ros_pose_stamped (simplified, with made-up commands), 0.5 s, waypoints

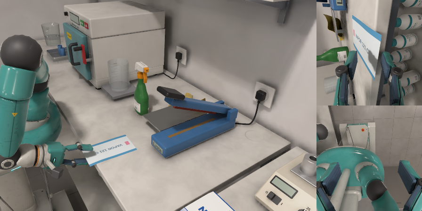R 345 -170 365, 0 0 -100, 0 -100 0, 96. L 354 263 15, 0 92 -40, 0 -40 -92, 43. Camera 1027 89 596, -71 49 -51, 56 83 2
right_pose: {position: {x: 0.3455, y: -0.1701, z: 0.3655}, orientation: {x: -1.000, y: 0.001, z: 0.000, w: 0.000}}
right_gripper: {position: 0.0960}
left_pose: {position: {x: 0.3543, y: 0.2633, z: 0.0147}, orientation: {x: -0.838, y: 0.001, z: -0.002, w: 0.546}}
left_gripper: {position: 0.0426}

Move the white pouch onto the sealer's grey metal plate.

right_pose: {position: {x: 0.3451, y: -0.1703, z: 0.3655}, orientation: {x: -1.000, y: 0.001, z: 0.000, w: 0.000}}
left_pose: {position: {x: 0.3532, y: 0.2643, z: 0.0144}, orientation: {x: -0.838, y: 0.005, z: 0.002, w: 0.545}}
left_gripper: {position: 0.0000}
